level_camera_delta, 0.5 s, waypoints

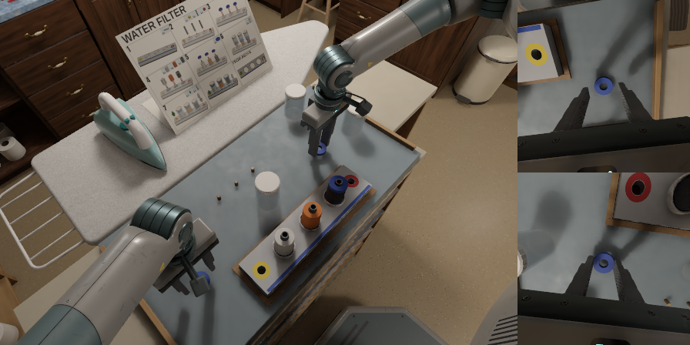R 141 695 541, 0 100 0, -72 0 -70, 40. L -153 681 190, 0 100 0, -71 0 -70, 58. Base. Camera 738, -3 83 55, 100 3 0

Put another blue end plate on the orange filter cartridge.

R472392367500500500494 L500500500 B500500500
